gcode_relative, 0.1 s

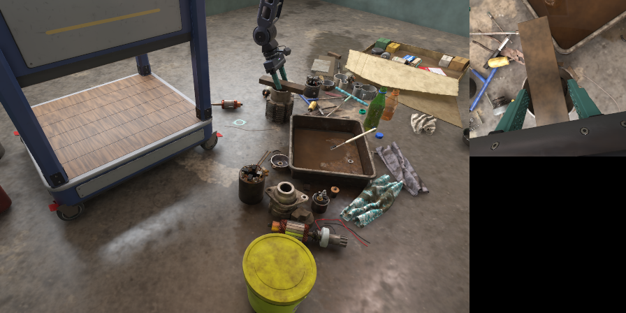R 676 -276 182, 15 -42 -89, -94 -33 0, 59. Camera -268 -1062 809, 49 57 -66, 76 -65 0

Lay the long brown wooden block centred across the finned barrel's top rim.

G91 G1 X-0.7 Y0.6 Z5.0
